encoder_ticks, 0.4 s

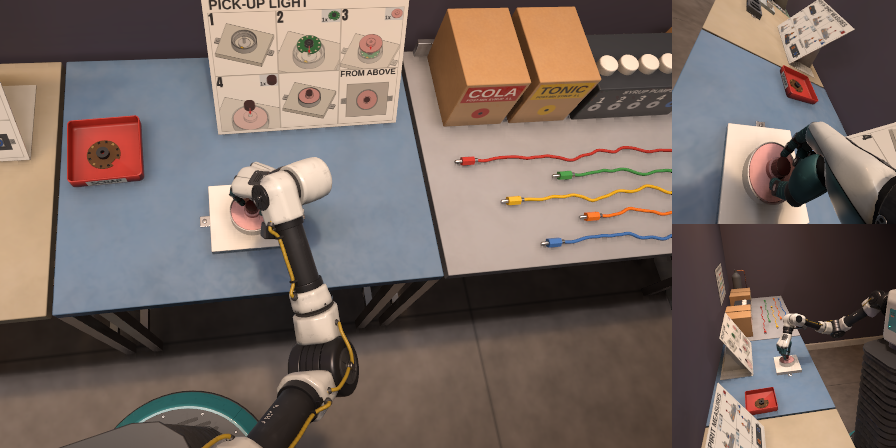R joints 24 39 95 64 -88 -37, 503 -370 68, 0 -1 -100, 70 71 -1, 19, tips 15 23 124, 15 71 126, 6 44 74, -10 40 66, -22 39 59. Torso joints 365. Base. Camera 82 -281 1075, 31 -22 -92, -32 -94 12
2325,2494,3132,2771,1047,1628,19,15,23,124,15,71,126,6,44,74,-10,40,66,-22,39,59,365,0,0,2048

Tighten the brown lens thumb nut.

2506,2423,2893,2820,789,1191,19,15,23,124,15,71,125,6,44,74,-10,40,66,-21,40,59,365,0,0,2048
